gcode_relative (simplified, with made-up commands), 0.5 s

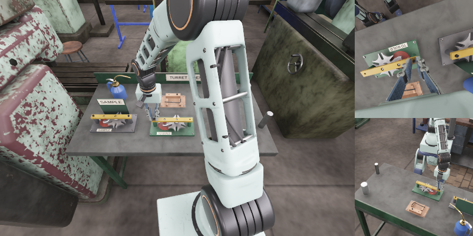R 486 153 89, 0 0 -100, 19 98 0, 17. Base. Camera -6 122 678, 61 -11 -78, -17 -98 0

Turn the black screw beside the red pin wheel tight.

G91 G1 X0.1 Y-0.8 Z0.0 A0.1 B-0.1 C-28.2 S0.0
